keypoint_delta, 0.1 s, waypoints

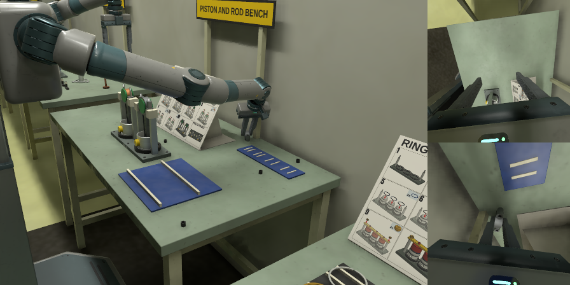R 151 570 1507, -10 87 49, -98 0 -21, 22. L -448 275 1795, 0 100 0, 81 0 58, 100. Base. Camera 604, 0 38 92, 100 -1 0

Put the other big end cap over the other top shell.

R500457469480499497523499506 L500500499500499501499501503 B501499500
